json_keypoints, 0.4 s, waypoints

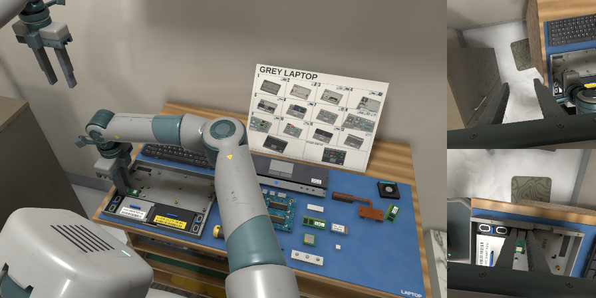R 570 189 849, 0 0 -100, 98 -19 0, 20. L 698 340 1154, 0 -1 -100, -19 -98 1, 52. Base. Camera -56 -180 1696, 69 6 -72, 8 -100 0
{"right": {"points": [569.8, 189.5, 969.2, 550.0, 193.1, 849.2, 589.2, 185.6, 849.2]}, "left": {"points": [698.8, 340.9, 1273.7, 691.6, 304.9, 1154.0, 705.1, 375.2, 1153.5]}, "base": [0.0, 0.0, 0.000]}

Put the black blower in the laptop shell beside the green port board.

{"right": {"points": [572.3, 159.5, 1029.2, 552.6, 163.3, 909.2, 591.7, 155.7, 909.2]}, "left": {"points": [698.8, 340.0, 1274.1, 691.6, 304.2, 1154.3, 705.1, 374.5, 1153.9]}, "base": [0.0, 0.2, 0.000]}
